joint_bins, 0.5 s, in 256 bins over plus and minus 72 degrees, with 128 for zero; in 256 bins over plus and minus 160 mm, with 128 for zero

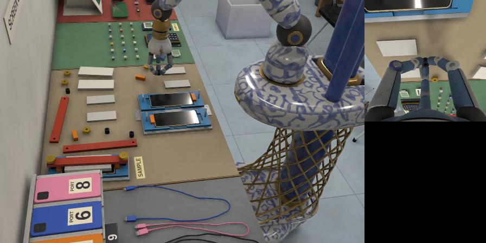R joints 19 39 -8 107 9 34 0, 470 -191 62, 1 -1 -100, 84 -54 1, 10, tips 0 -13 146, 12 7 146, -11 6 146. Torso joints 580. Base. Camera 670 1032 892, -19 -73 -66, -98 19 7

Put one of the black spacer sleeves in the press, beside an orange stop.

121 104 136 165 118 114 112 0 128 128 128 128 128 128 128 128 128 128 128 128 128
